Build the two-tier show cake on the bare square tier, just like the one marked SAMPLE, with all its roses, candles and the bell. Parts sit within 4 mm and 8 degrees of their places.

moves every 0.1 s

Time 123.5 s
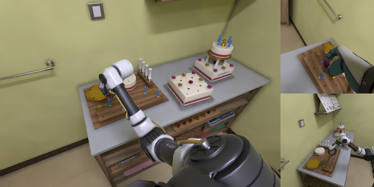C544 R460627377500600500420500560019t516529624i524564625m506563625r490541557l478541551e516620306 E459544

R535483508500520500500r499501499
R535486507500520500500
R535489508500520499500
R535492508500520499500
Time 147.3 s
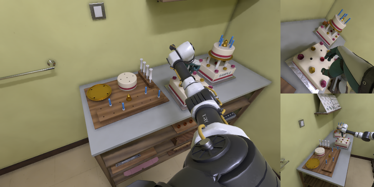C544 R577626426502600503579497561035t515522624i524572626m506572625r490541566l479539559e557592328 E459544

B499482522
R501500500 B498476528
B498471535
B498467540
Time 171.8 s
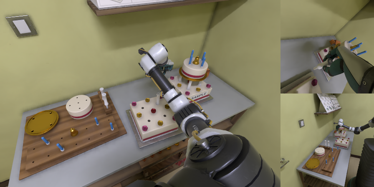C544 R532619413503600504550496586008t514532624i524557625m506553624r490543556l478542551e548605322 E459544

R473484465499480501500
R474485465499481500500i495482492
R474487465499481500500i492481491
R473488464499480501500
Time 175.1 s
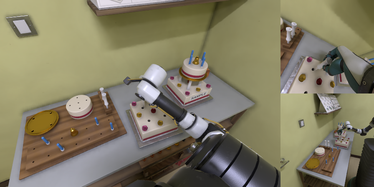C544 R506622379499600506483494598005t516534624i524560626m505547622r490543556l478542551e565613305 E459544

R500517499t504517494i497480491m500502501
R500526499t505520493i497479491m500501501
R500533500t503523491i498484494m500496498
R499528501t501517493m500494497
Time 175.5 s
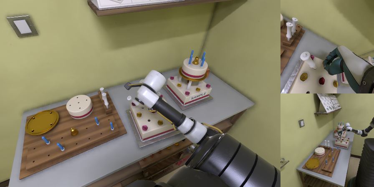C544 R506631379499600506483494598000t516541622i520550623m505549622r490543556l478542551e565617301 E459544

R498520500i501492497m500494497
R498513498t499497503i502501502m501503503r500497510l501497509
R499505498t499497503i502500502
Rt499499502i501499501
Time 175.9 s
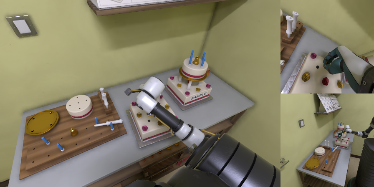C544 R506637379499600506483494598000t516540624i523552625m506550624r490540563l479539558e563620297 E459544

Rt499503501m500501501
Rt500508497i499496498m499497498l500500499
Rt501517493i497491496m499492496r500500497l501500497
Rt502519492i497489496m499493496r500500498l501500498
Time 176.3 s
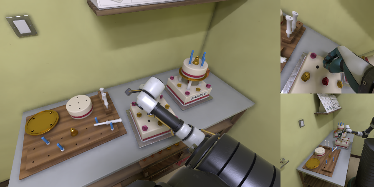C544 R506637379499600506483494598000t515543624i524550625m506550624r490540565l479539559e563619297 E459544

Rt501513495i499499500m499493496r500500498
Rt500490503i500518504m499488483
Rt499469504i497540503m499488465r500500501
R499499499t498453502i496545500m500496456r500500502l500500501
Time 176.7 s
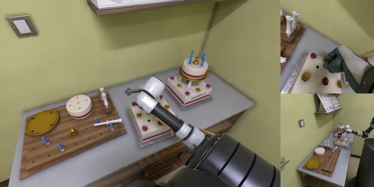C544 R506637379499600506483494598004t516534626i524568629m505538607r490540564l479539558e563619298 E459544

Rt498461499i492537495m500505468l500500502
Rt501472496i495520495m501506486r500500502
Rt501484497i496509497m501503496
Ri498503499
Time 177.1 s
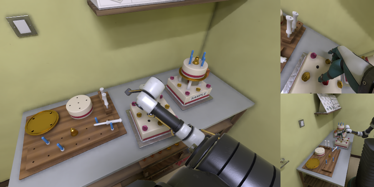C544 R506637379499600506483494598064t515494625i517604624m505543575r490540566l479539559e563619297 E459544

Rt500496499
hold
hold
R488500495498499504500t500507501i500497501
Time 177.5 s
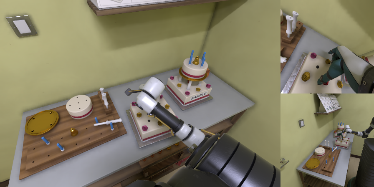C544 R506637379499600506483494598072t515488623i515605624m506544575r490540566l479539559e563619297 E459544

R475503490497498509500t500512501i500488501
R464509486496497513500t500514501i500488501
R459516484495497515500t500513500i500488500
R458520484494497516500t500513500i500489500
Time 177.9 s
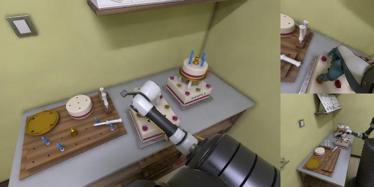C544 R493641374483599500480497598050t515503624i515591625m506544575r490540566l479539559e555625293 E459544

R458521484494496517500t500513500i500488500
R459523484495496516500t500513500i500488500
R462523485495497515500t500511500i500488500
R469522487496498512500t500505500i500493500
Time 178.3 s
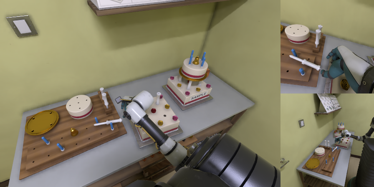C544 R476651367462592491475500597027t515518624i515577626m506544575r490540566l479539559e545631285 E459544

R478518491497498509500t500504499i500493499m500500499r500500499
R488511494t500501500i500496500r500500499
Rt500503500r501500500
R499499499t500504500i500496500r501500500
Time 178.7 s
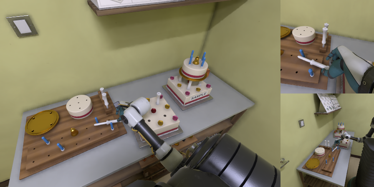C544 R470656365455588487474500596021t515521624i515571625m506544574r490540566l479539559e542632282 E459544

Rt501514497i501486496m500500498r500500498l500501498
Rt500501500i499500500m500500501r499500500l500500501
Ri499504501l500500501
Ri499508502
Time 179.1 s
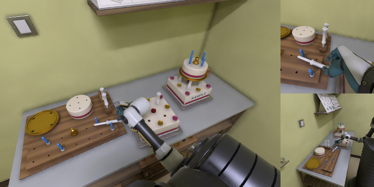C544 R469656365455588488474500596014t515526624i515567625m506544574r490540565l479539560e542632282 E459544

hold
hold
R495505499500499500500t500499500
R491511499
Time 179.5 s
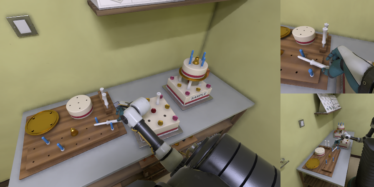C544 R469657365455588487473500596018t515524624i515570626m506544575r490540566l479539560e541632282 E459544

R490515498500499500500
R491515497
R493513497
R493509498
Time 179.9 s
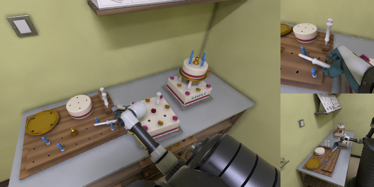C544 R466662364455588487472500596019t515523624i515570626m506544575r490540566l479539560e537633280 E459544

R495507498
R496505498
R498503498
hold
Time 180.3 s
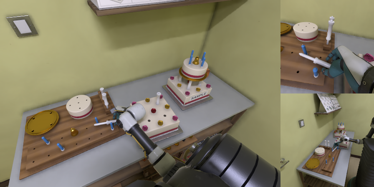C544 R464665364455588487472500596018t515523624i515570626m506544575r490540566l479539560e535633279 E459544

Rt500504501i500494500
hold
Ri500494500
R498502499t499506500i500494500
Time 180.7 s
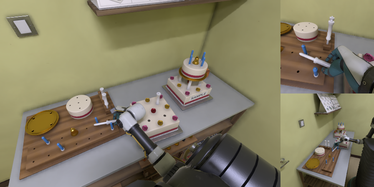C544 R464665364455588487472500596014t516525625i515565626m506544575r490540566l479539560e535633279 E459544

Rt499507499i500494500
Rt499508499i500494500
Rt499508499i501493500
Rt499502499i501497499
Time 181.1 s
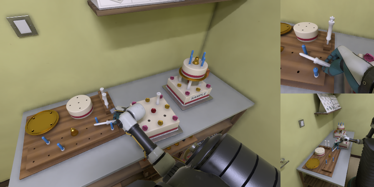C544 R464665364455588487472500596007t516529625i516559626m506544575r490540566l479539560e535633279 E459544

Rt500511497i502489496m500500498r500500499l500500498
R499502499t501521492i504480491m500500497r500500497
Rt502528490i505475489l501500497
R499499500i503476489m500500497r500500497
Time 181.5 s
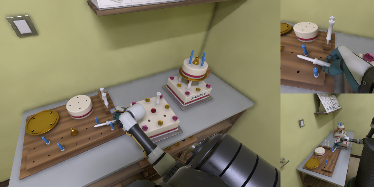C544 R464665364455588487472500596005t516530624i518557626m506544572r490540564l478539558e535634279 E459544

R499497500m500500497r500500497l501501497
R499492500i505476489m500500497
R499487499t501519494i502482493m500500497r500500497l500500498
R500483499t502512497i501488496m500500497r500501497l500500498
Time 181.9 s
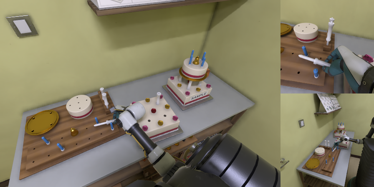C544 R464664364455588487473500596005t515531624i516557625m506544569r490540561l479540555e535633279 E459544

R500482499m500500497l500500498
R499486499m500500497r500501497l500501498
Rm500500497r500501498l500501498
hold
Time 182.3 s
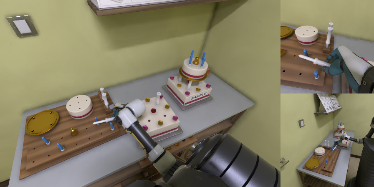C544 R464658364455588487473500596006t516530625i516558626m506544565r490541557l478541552e535633280 E459544

Rm500501498r500501499l500501499
hold
hold
Rr499501499
hold
R500499499
hold
R500498499
R500498499
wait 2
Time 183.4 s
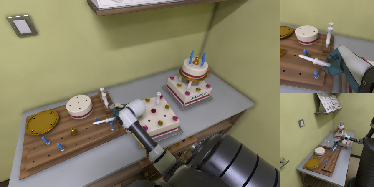C544 R464658364455588487472500596006t516530625i516558626m506545563r489543556l478542551e535633280 E459544

R502482499502499498500
R504466498503498496500
R509456496507496491500t503514496i502487495
R513458494509495487500t503517495i502484494
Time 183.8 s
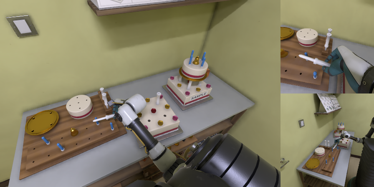C544 R466650364459590489471498596006t516530625i516558626m506545563r489543556l478542551e535633282 E459544

R515463494511494485500t504519494i503482493
R515469495511494484500t503522492i504480491
R515476496511494484500t502524491i504478490
R515480497511494484500t502526490i502475488
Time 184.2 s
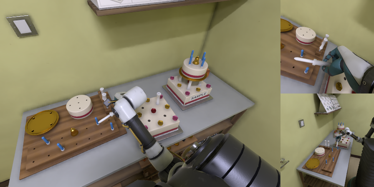C544 R474636362481598503461490592005t516532624i523557626m506545563r489543556l478542551e531633282 E459544

R515483498511494484500t504522492i497477489r500501500
R514484498511494484500t506519494i500480492
R514485499511494484500t504512496i501489496m500500499l500500499
R514487500511494484500
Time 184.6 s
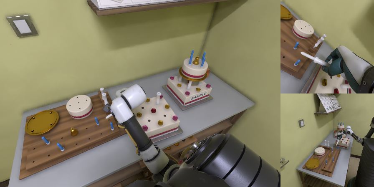C544 R481630362503598517451486586006t519531625i516558626m506545563r490543556l478542551e526633280 E459544

R513489501511494484500
R513490502512494484500t500512497l501500500
R513491503512494484500
R513492503511494484500
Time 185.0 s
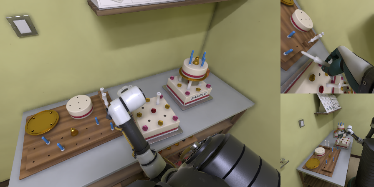C544 R487626364522591534440485579006t519531625i516558626m506545562r490543556l478542550e523634277 E459544

R513493504511494484500
R513493506511494484500
R512494507512494484500
R512495508512494484500t499512497i502488496
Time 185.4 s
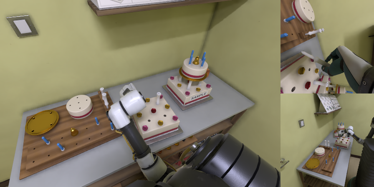C544 R493623367536580548432487572006t519531625i516558626m506545562r490543556l478542550e524634274 E459544

R512497508511495485500
R511497509511495485500
R511498510512494484500
R511498512512494484500
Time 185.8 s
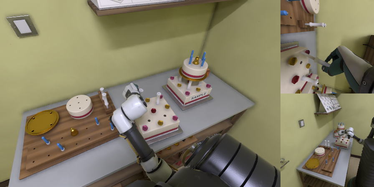C544 R499621372548559564423493564006t518531625i516558626m506545562r490543556l478542550e530635271 E459544

R511501512511494485500
R510503512510494486500
R506503507507496491500
hold
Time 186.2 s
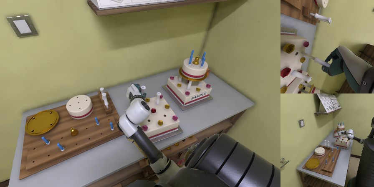C544 R503622377552541575418500558006t518531625i516558626m506545562r490543556l478542550e539635271 E459544

hold
Rt499512497m500500501
hold
hold
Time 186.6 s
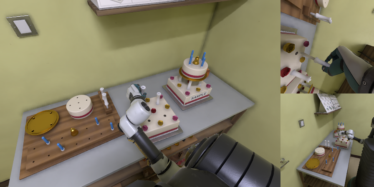C544 R503622377552540575418500557006t517530625i516558626m506545563r490543556l478542550e539635271 E459544

hold
R500498500499500498500
R501498501497500496500
R501499502496500496500
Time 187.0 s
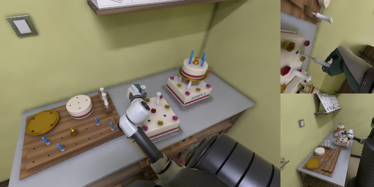C544 R504622377553540575418502557006t517530625i516558626m506545563r490543556l478542550e538635272 E459544

R501502501
R500504499
R499505499
R499505499
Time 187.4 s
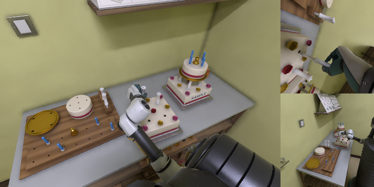C544 R504624378554541573418506557006t517530625i516558626m506545563r490543556l478542550e539634272 E459544

R499505499
R499505499
R499506499t500513496i502487495
R499498500t501516495i503484494
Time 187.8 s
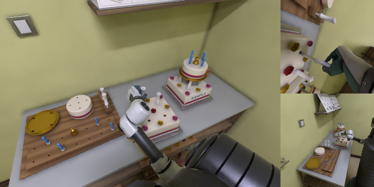C544 R504625378554540574418505557006t515531625i516558626m506545563r490543556l478542550e539635272 E459544

Rt502517494i503482493
R500498500
hold
Rt502517495
